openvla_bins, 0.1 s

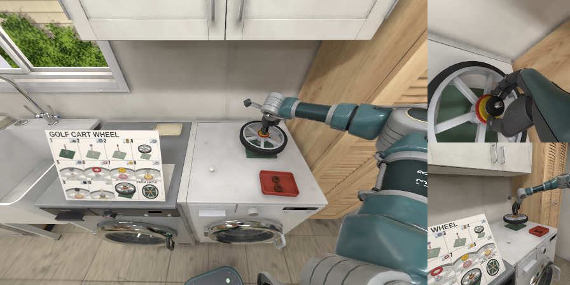R 258 -69 719, 2 69 72, 50 -63 59, 37, tips 14 21 124, 24 73 125, 7 73 125, -9 39 63, -22 39 58. Base. Camera 1452, 0 -71 -71

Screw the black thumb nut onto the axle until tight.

128 128 128 129 129 128 93 129 130 128 128 126 128 128 126 128 127 129 130 129 128 129 128 128 128
